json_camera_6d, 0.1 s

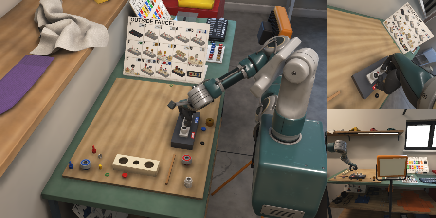R 86 53 1661, 1 79 61, -31 -58 75, 9, tips 18 29 107, 18 65 108, 7 43 74, -10 41 65, -22 40 59. Base. Camera 1152, 0 -80 -60
{"arm": {"position": [0.086, 0.053, 1.661], "rotation": [-0.951, 0.194, -0.239, -0.308, -0.583, 0.752], "gripper": 0.009, "thumb": [0.018, 0.029, 0.107], "index": [0.018, 0.065, 0.108], "middle": [0.007, 0.043, 0.074], "ring": [-0.010, 0.041, 0.065], "little": [-0.022, 0.040, 0.059]}, "base": [0.000, 0.000, 0.000]}

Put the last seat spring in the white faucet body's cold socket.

{"arm": {"position": [0.086, 0.049, 1.659], "rotation": [-0.951, 0.194, -0.239, -0.308, -0.583, 0.752], "gripper": 0.010, "thumb": [0.018, 0.029, 0.107], "index": [0.018, 0.065, 0.108], "middle": [0.007, 0.043, 0.074], "ring": [-0.010, 0.040, 0.065], "little": [-0.022, 0.040, 0.059]}, "base": [0.000, 0.000, 0.000]}
